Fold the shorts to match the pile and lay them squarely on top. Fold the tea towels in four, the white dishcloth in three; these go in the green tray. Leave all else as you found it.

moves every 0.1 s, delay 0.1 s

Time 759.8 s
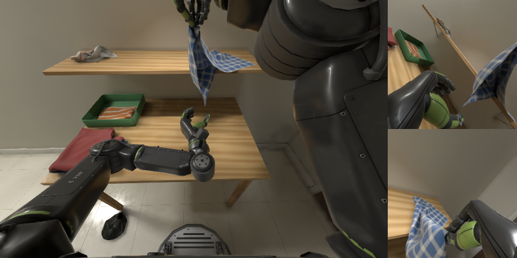C546 R502511378528588538560453565000t509536624i518548624m505550626r488547622l472549609e531503298 L508577356543500590590500457052t515487624i521420626m504420625r487420622l472417609e438588309 E500546

L507497515e507510495
L506497516500500500500e507511494
L505498518e506511494
L504499519e506509495
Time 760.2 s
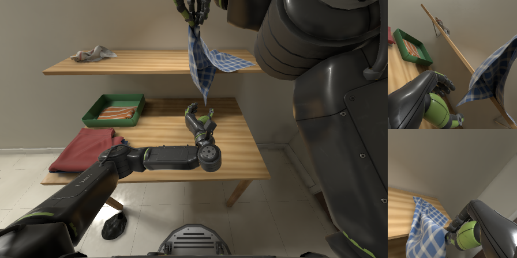C546 R502511378528588538559453565000t509536624i518548624m505550626r488547622l472549609e532503298 L511577363543500590590500457052t515487624i521420626m504420625r487420622l472417609e442593307 E500546

L503498518e505508495
L502498517
L501499510
hold
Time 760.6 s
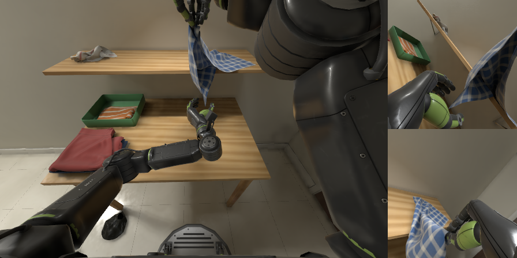C546 R502511378528588538560453565000t509536624i518548624m505550626r488547622l472549609e532503298 L512577371543500590590500457052t515487624i521420626m504420625r487420622l472417609e443594306 E500546

L500499499
hold
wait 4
L500499498
hold
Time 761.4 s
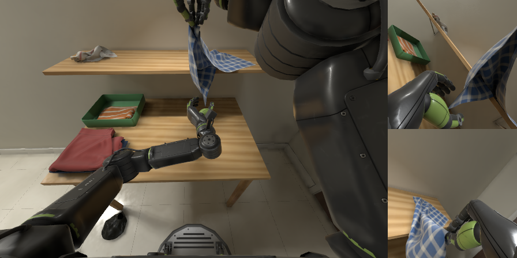C546 R502511378528588538560453565000t509536624i518548624m505550626r488547622l472549609e532503298 L512577372543500590590500457052t515487624i521420626m504420625r487420622l472417609e443594306 E500546

hold
L501499499
Lt500494500i500505500m500505500r500505500l500506500
Le502504498
Li500505500m500505500r500505500l500506500
Lt500496500i500506500m500505500r500506499l500506500
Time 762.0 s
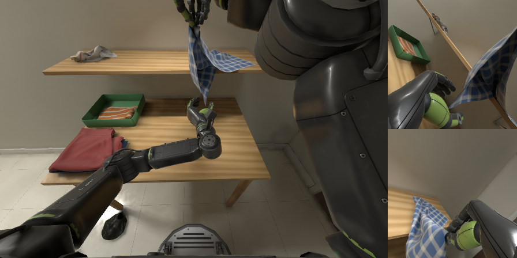C546 R502511378528588538560453565000t509536624i518548624m505550626r488547622l472549609e532503298 L512577372543500590590500457044t515483624i521424626m504424625r487423622l472422609e443595306 E500546

Lt500496500i500506500m500505500r500506500l500506500
Lt500496500i500506500m500505500r500506500l500505500
Lt500496500i500507500m500505500r500505500l500505500
Lt500496500i500506500m500505500r500506500l500505500
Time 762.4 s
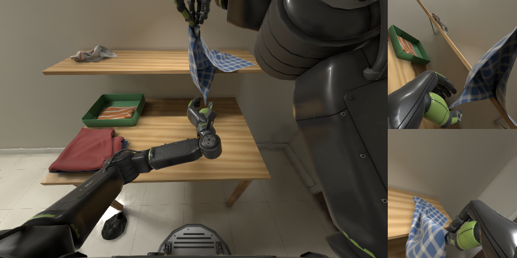C546 R502510378528588538560453565000t509536624i518548624m505550626r488547622l472549609e532503298 L512577372543500590590500457032t515478624i521431626m504430625r487431622l472429609e444595305 E500546

Lt500496500i500507500m500505500r500506500l500505500
Lt500495500i500507500m500505500r500505500l500505500
Lt500495500i500507500m500505500r500506500l500505500
Lt500495500i500507499m500505500r500506500l501505500
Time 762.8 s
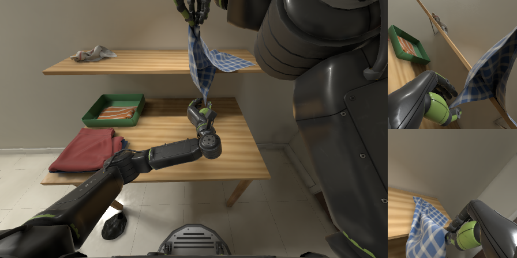C546 R502510378528588538560453565000t509536624i518548624m505550626r488547622l472549609e532503298 L512577372543500590590500457019t515473624i521440626m504436625r487438622l472436609e444595305 E500546

Lt500495500i500507499m500505500r500506500l501505500
Lt500495500i500506500m500505500r500506500l500505500
Lt500495500i500505500m500505500r500506500l500505500
Lt500495500i500505499m500505500r500506500l500505500
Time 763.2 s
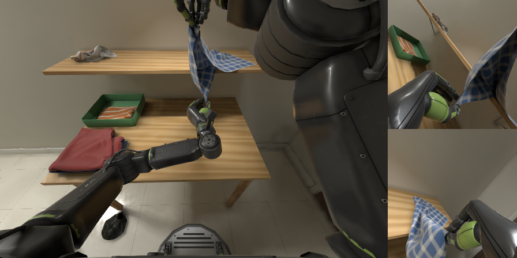C546 R502510378528588538560453565000t509536624i518548624m505550626r488547622l472549609e531503298 L512577372543500590590500457007t515467625i521447626m504443625r487445622l472442609e444595305 E500546

Lt500495500i500505499m500505500r500506500l500505500
Lt500495500m500505500r501505499l500505500
Lt500494500m500505500l500505500
Lt500492500m500506500
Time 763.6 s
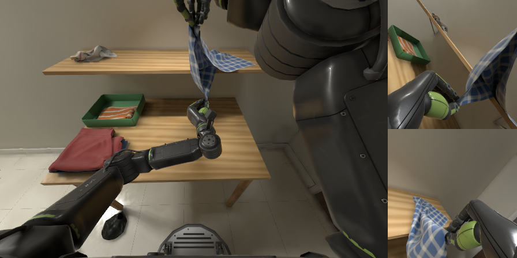C546 R502510378528588538560453565000t509536624i518548624m505550626r488547622l472549609e531503298 L512577372543500590590500457000t515463625i522450625m504448626r487452622l472448609e444595305 E500546

Lt500491499
Lt501487496i499506498m501504498
Lt502478491i498512495m501507496
Lt502472488i498516493m501509495
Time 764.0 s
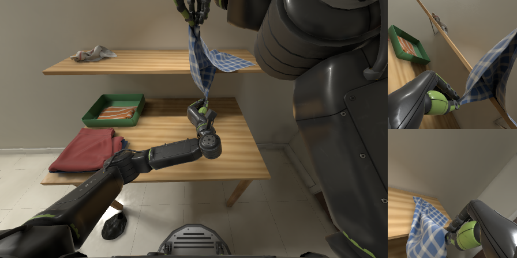C546 R502510378528588538560453565000t509536624i518548624m505550626r488547622l472549609e532503298 L512577372543500590590500457000t515461626i522449626m504450627r488453621l472451609e444595305 E500546

L500498500e501503498
Lm501507496e502505496
hold
L501499499
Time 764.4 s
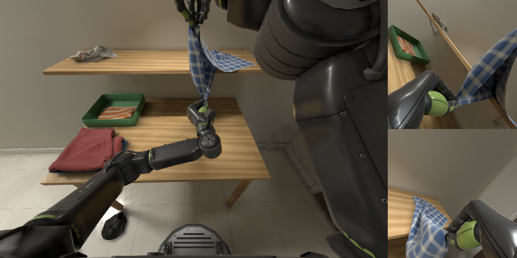C546 R502511378528588538559453565000t509536624i518548624m505550626r488547622l472549609e532503298 L512577372543500590590500457000t512459625i517449626m503452626r488453621l472451609e444597304 E500546

hold
hold
hold
L500499499
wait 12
R503498498500499500500 L498499500500503500500
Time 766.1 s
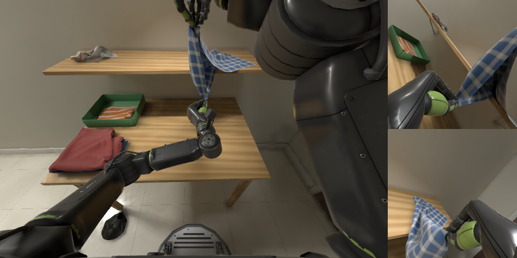C546 R502511378528588538560453565000t509536624i518548624m505550626r488547622l472549609e532503298 L512577372543500590590500457000t513458625i517449626m503452625r488453621l472451609e444597304 E500546

R505497497500498501500 L495499500500507500500
R506497496500498501500 L494498500500508500500
R506497496500497501500 L494497499500508500500
R507497496500497501500 L493498500500508500500
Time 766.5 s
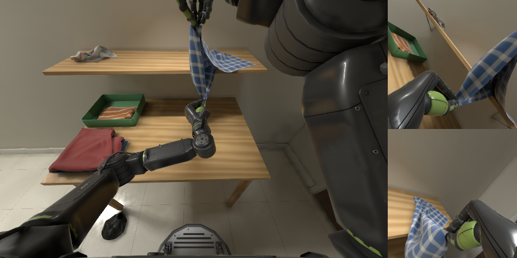C546 R503510378526588539558453566000t509536624i518548624m505550626r488547622l472549609e535502298 L510577373550500587587500450000t513458625i517449626m503452626r488453621l472451609e438597304 E500546

R507497496500498501500 L493498500501508500500
R506497497499498500500 L493497500501508500500
R507497497499497500500 L493497500500509500500
R507497496500497501500 L493496500500509500500
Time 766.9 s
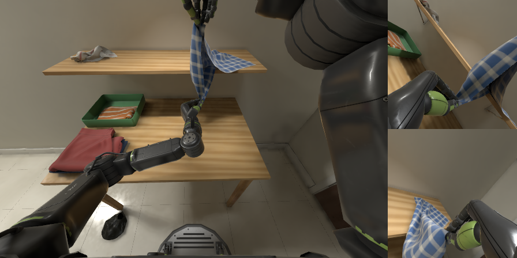C546 R506509377524589539556454569000t509536624i518548624m505550626r488547622l472549609e543499298 L507576373562500579579500438000t513458625i517448626m503452626r488453621l472451609e427595302 E500546

R507497496500498501500 L492496499500509500500
R507498496500497501500 L492496500500509500500
R507498496500497501500 L492495500500509500500
R508497495500497501500 L491495500500509500500
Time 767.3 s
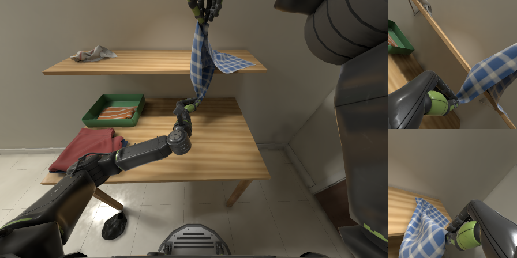C546 R509509376521589541553455572000t510536624i518548624m505550626r488547622l472549609e549498298 L504575373572500570570500428000t513458625i517448626m503452626r488453621l472451609e417593300 E500546

R508497495500497501500 L491495499500509500500
R509498495500497501500 L491495500500509500500
R509498495499497501500 L490495500500510500500
R509498495499497501500 L491494500501511500500e475481495
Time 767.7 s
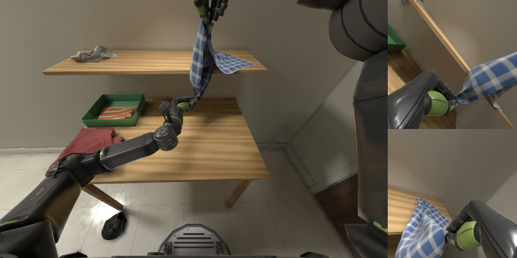C546 R512508374518589541550456574000t510536624i518548624m505550626r488547622l472549609e556497298 L500573373581500559559500419000t513457625i517448626m503451626r488453621l472451609e407588297 E500546

R508498495500497500500 L492493500501511501500e473460503
R509498495500496501500 L490493500500510502500e472439507
R510498495500495501500 L487491499499510503500e474436502
R512499494500495501500 L486489498498510504500e480447496
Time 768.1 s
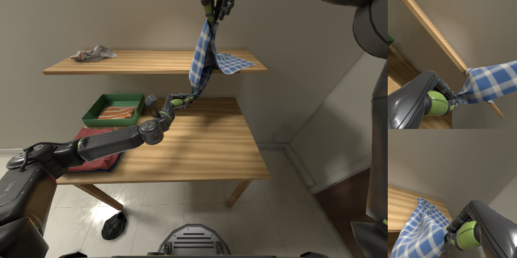C546 R516507373514590542546457577000t510536624i518548624m505550626r488547622l472549609e563497297 L496570373589501545545501411000t513457625i517448626m503451626r488453621l472451609e396566299 E500546

R512499494500495502500 L486488497498510505500e482458491
R512499494499494502500 L485487496499510505500e484467488
R512499493499494501500 L485485495499510505500e485473486
R511499493500494502500 L486483494499511505500e488475486
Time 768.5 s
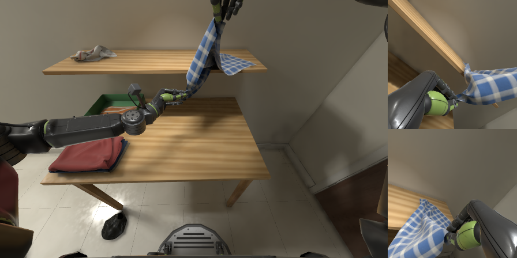C546 R519507371509590543541458581000t510536624i518548624m505550626r488547622l472549609e570497296 L490566371594507533533501405000t513457625i517448626m503451626r488453621l472451609e390553295 E500546

R511499493500495502500 L487483494499511504500e489478486
R512499493499495501500 L487484494498511504500e491482487
R510497492500494501500 L488482493499511505500e493481488
R509500492500494502500 L489483493500509507500
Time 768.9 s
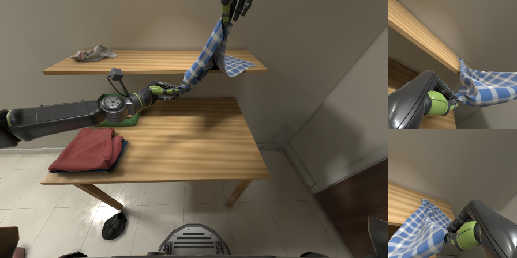C546 R524507368503590543534459584000t510536624i518548624m505550626r488547622l472549609e581499294 L483559368598515514514500401000t513457625i517448626m503451626r488453621l472451609e383541287 E500546

R509500492500495501500 L491483493501506509500
R509500492500496501500 L492482493503505510500
R508501492500496501500 L493483492503504511500
R508502492500496501500 L493483492503503512500
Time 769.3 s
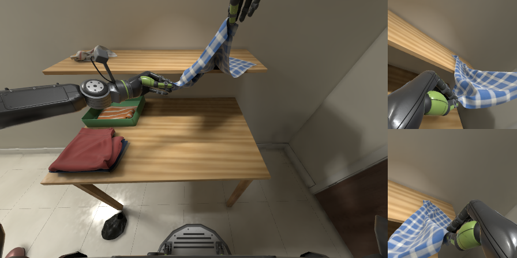C546 R527508365498590543529459587000t510536624i518548624m505550626r488547622l472549609e588501293 L478552365596528506505504400000t513457625i517448626m503451626r488453621l472451609e383529282 E500546

R508502491500496501500 L493482492503503512500e502475489
R507503491500496501500 L494482492503503511500e501482490
R506503491500496500500 L494483492503503511500e501484490
R506504491500496500500 L494483491503503511500e502486491
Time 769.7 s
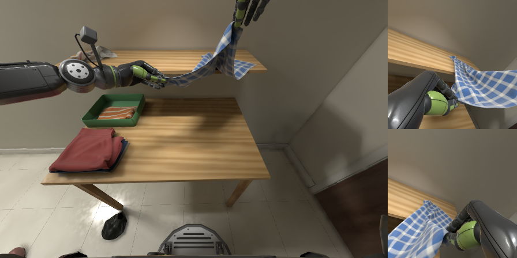C546 R530510362495590543524459588000t510536624i518548624m505550626r488547622l472549609e594503291 L474546362590544503499509400000t513457625i517448626m503451626r488453621l472451609e383520277 E500546

R506503491500496501500 L495482491503503511500e501488491
R505503491500496501500 L496483491503503511500e501491493
R504503492500496501500 L497484492503503511500e501494495
R503503492500496501500 L498485492503501511500e501493495
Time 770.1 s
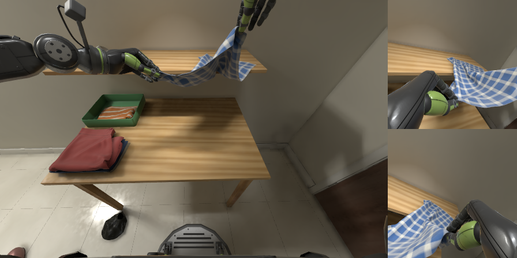C546 R532511358491590543519459589000t510536624i518548624m505550626r488547622l472549609e599506289 L471539359581558502493513401000t513457625i517448626m503451626r488453621l472451609e384515273 E500546

R502503492500497500500 L498484491504499510500e502491494
R502503492500497500500 L498485491504498510500e502490493
R502504493500497501500 L499486491504497510500e503491494
R502504493500497501500 L500485492504497509500e503492494
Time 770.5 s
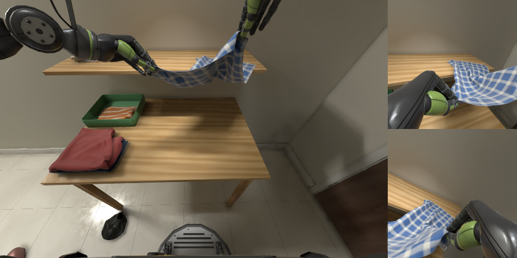C546 R532513356489590543515459590000t510536624i518548624m505550626r488547622l472549609e601507288 L470534356572569506493516402000t513457625i517448626m503451626r488453621l472451609e384512271 E500546

R502504493500497501500 L499485493504497509500e503493495
R502503494500497501500 L499486493503497509500e502494497
R501503494500497500500 L500487492503497508500e502495498
R501503493500497500500 L500488492504496508500e502496499
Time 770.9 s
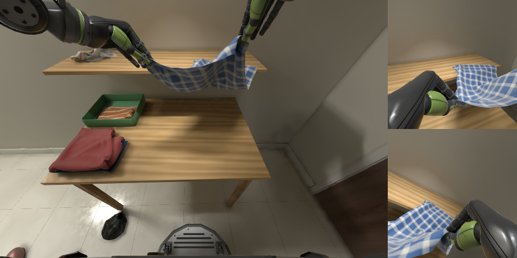C546 R533515353486590542511459591000t510536624i518548624m505550626r488547622l472549609e605510287 L469528353561578514496521402000t513457625i517448626m503452625r488453621l472451609e385509268 E500546

R501503493500497501500 L499488492504496509500e502496499
R501502493500497501500 L500488492503497509500e503495499
R501502493 L501489492503497508500e504494499
R501501492500498500500 L500491492503497508500e504494498
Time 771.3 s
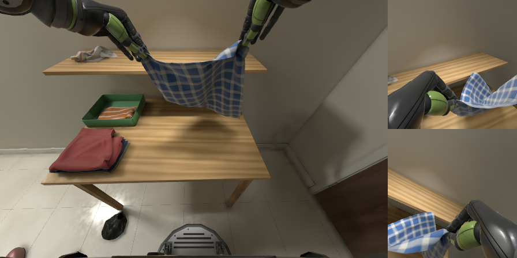C546 R533517350483589541507459591000t510536624i518548624m505550626r488547622l472549609e607512286 L468523351549584522498526404000t513457625i517448626m503452625r488453621l472451609e386506268 E500546

R501500492500497501500 L500492491503497507500e503494498
R501500491500497501500 L500492490503498507500e503495498
R501500491 L500493490504498508500e503495498
R500499490500498500500 L500494490504497507500e503496498
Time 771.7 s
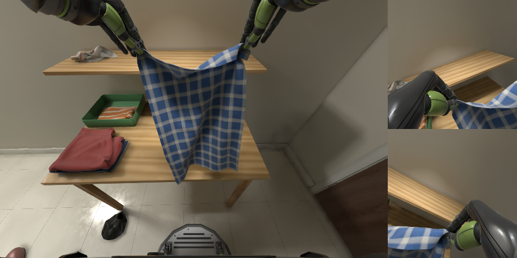C546 R533518348481589541504459591000t510536624i518548624m505550626r488547622l472549609e609513284 L467520348540587527499530405000t513457625i517448626m503452625r488453621l472451609e387505267 E500546

R500498489 L501494488504497506500e502496498
R500499487500499500500 L501495487504498507500e501497498
R499498486500499500500 L501495486504498507500e501497497
R499498486500498500500 L500496485504498507500e501497497
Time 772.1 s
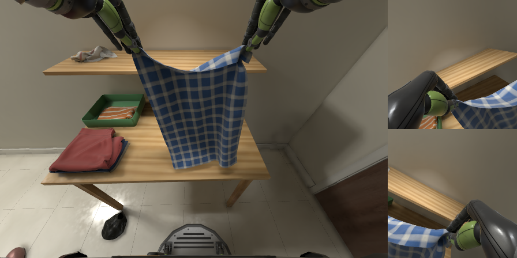C546 R533518343480589540502459591000t510536624i518548624m505550626r488547622l472549609e611513282 L467518343528589535499537407000t513457625i517448626m503452625r488453621l472451609e388503265 E500546

R500498487 L500496485504498506500e501498497
R500498491 L500497491e501499499
hold
L500499499
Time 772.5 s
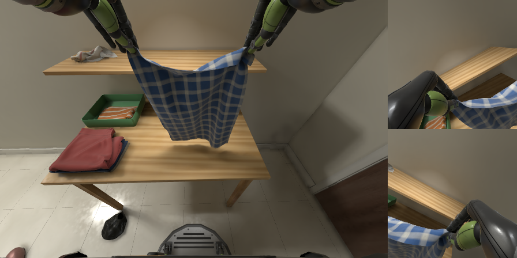C546 R532517339479589540501459591000t510536624i518548624m505550626r488547622l472549609e612512281 L467517339521589540499541409000t513457625i517448626m503452625r488453621l472451609e388502265 E500546

hold
hold
hold
hold
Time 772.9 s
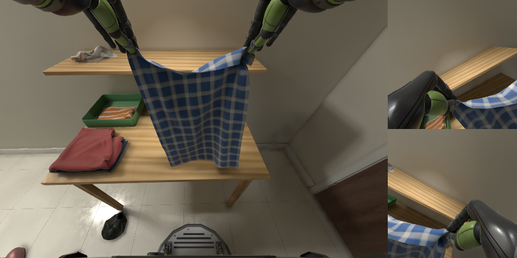C546 R532517339479589540501459591000t510536624i518548624m505550626r488547622l472549609e612512281 L467517339522589539499541409000t513457625i517448626m503452625r488453621l472451609e388502265 E500546

hold
hold
hold
hold
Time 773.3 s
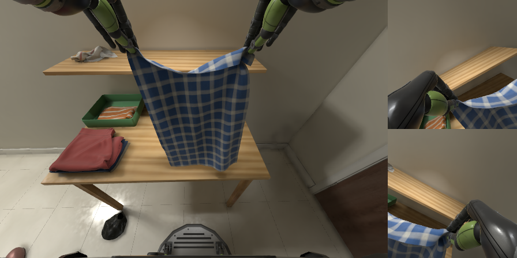C546 R532517339479589540501459591000t510536624i518548624m505550626r488547622l472549609e612512281 L467517339522589539499541409000t513457625i517448626m503452625r488453621l472451609e388502265 E500546

hold
hold
hold
hold
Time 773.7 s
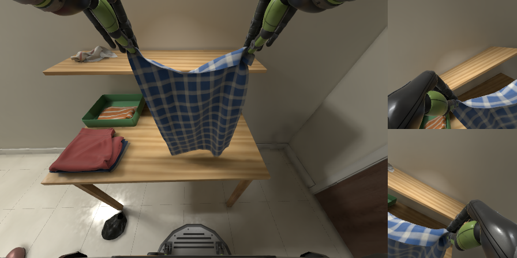C546 R532517339479589540501459591000t510536624i518548624m505550626r488547622l472549609e612512281 L467517339522589539499541409000t513457625i517448626m503452625r488453621l472451609e388502265 E500546

hold
hold
hold
hold
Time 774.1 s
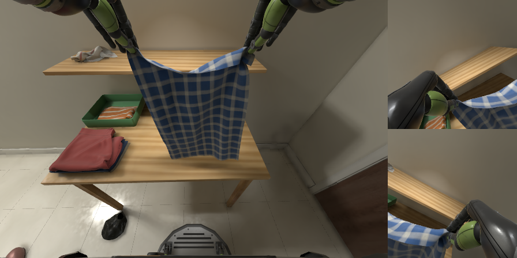C546 R532517339479589540501459591000t510536624i518548624m505550626r488547622l472549609e612512281 L467517339522589539499541409000t513457625i517448626m503452625r488453621l472451609e388502265 E500546

hold
hold
hold
hold
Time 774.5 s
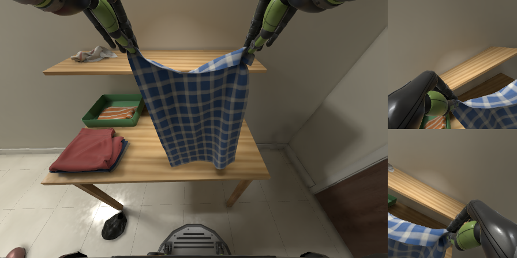C546 R532517339479589540501459591000t510536624i518548624m505550626r488547622l472549609e612512281 L467517339522589539499541409000t513457625i517448626m503452625r488453621l472451609e388502265 E500546

hold
hold
hold
hold
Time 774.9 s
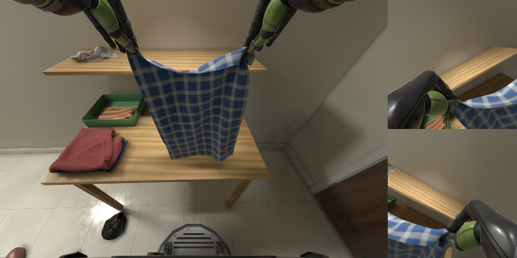C546 R532517339479589540501459591000t510536624i518548624m505550626r488547622l472549609e612512281 L467517339522589539499541409000t513457625i517448626m503452625r488453621l472451609e388502265 E500546

hold
hold
hold
hold
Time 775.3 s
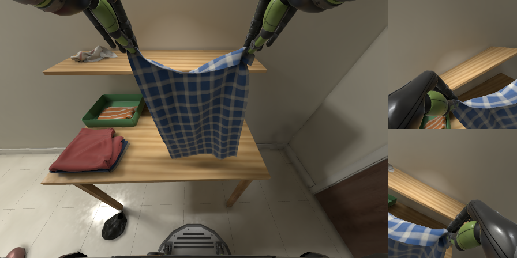C546 R532517339479589540501459591000t510536624i518548624m505550626r488547622l472549609e612512281 L467517339522589539499541409000t513457625i517448626m503452625r488453621l472451609e388502265 E500546

hold
hold
hold
hold
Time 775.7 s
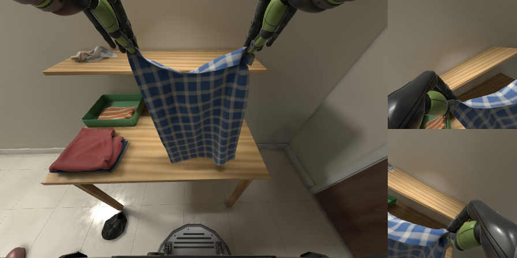C546 R532517339479589540501459591000t510536624i518548624m505550626r488547622l472549609e612512281 L467517339522589539499541409000t513457625i517448626m503452625r488453621l472451609e388502265 E500546

hold
hold
hold
hold
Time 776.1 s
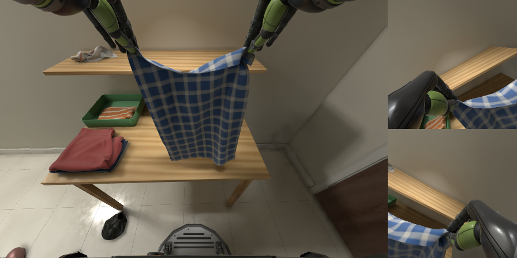C546 R532517339479589540501459591000t510536624i518548624m505550626r488547622l472549609e612512281 L467517339522589539499541409000t513457625i517448626m503452625r488453621l472451609e388502265 E500546

hold
hold
hold
hold
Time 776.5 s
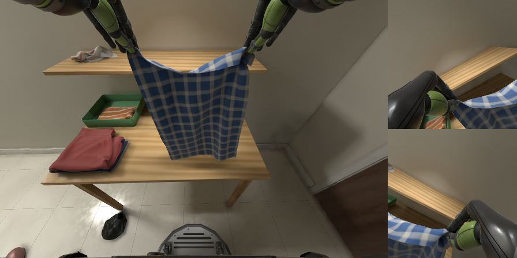C546 R532517339479589540501459591000t510536624i518548624m505550626r488547622l472549609e612512281 L467517339522589539499541409000t513457625i517448626m503452625r488453621l472451609e388502265 E500546

hold
hold
hold
hold
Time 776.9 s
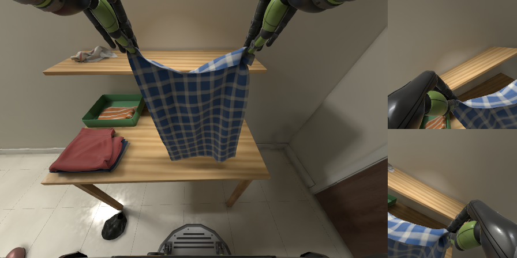C546 R532517339479589540501459591000t510536624i518548624m505550626r488547622l472549609e612512281 L467517339522589539499541409000t513457625i517448626m503452625r488453621l472451609e388502265 E500546

hold
hold
hold
hold
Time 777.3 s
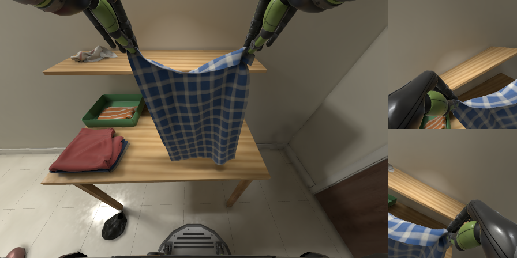C546 R532517339479589540501459591000t510536624i518548624m505550626r488547622l472549609e612512281 L467517339522589539499541409000t513457625i517448626m503452625r488453621l472451609e388502265 E500546

hold
hold
hold
hold
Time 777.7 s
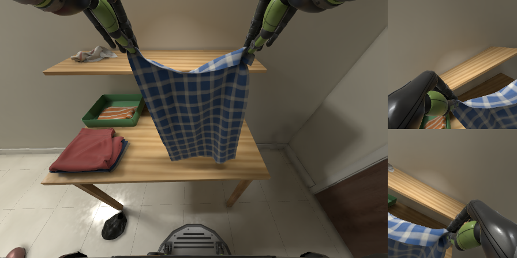C546 R532517339479589540501459591000t510536624i518548624m505550626r488547622l472549609e612512281 L467517339522589539499541409000t513457625i517448626m503452625r488453621l472451609e388502265 E500546

hold
hold
hold
hold
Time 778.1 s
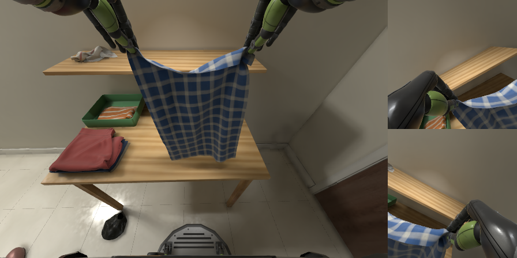C546 R532517339479589540501459591000t510536624i518548624m505550626r488547622l472549609e612512281 L467517339522589539499541409000t513457625i517448626m503452625r488453621l472451609e388502265 E500546

hold
hold
hold
hold
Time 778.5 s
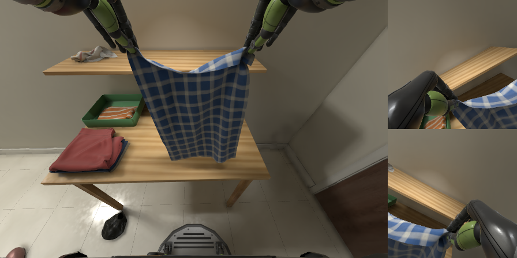C546 R532517339479589540501459591000t510536624i518548624m505550626r488547622l472549609e612512281 L467517339522589539499541409000t513457625i517448626m503452625r488453621l472451609e388502265 E500546

hold
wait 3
R501501496499501500500 L500500497499500501500
R501503494498502500500 L499501494498500501500e499503503
R501504493497502500500 L499500493498500500500e498505504
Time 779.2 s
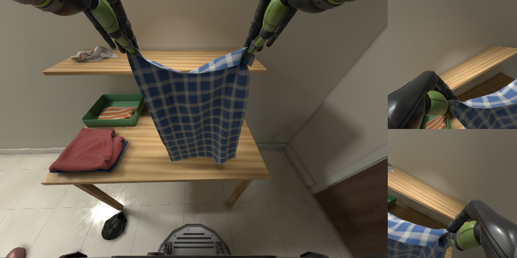C546 R533518338480590539502460592000t510536624i518548624m505550626r488547622l472549609e612512281 L467517338521590538499539408000t513457625i517448626m503452625r488453621l472451609e388503265 E500546

R501505492497502500500 L499501493497500500500e498504504
R502505492497502500500 L499501492497500500500e499504504
R503505492497503500500 L499501491497500500500e498504503
R503505491496503500500 L499501491496500500500e499504503
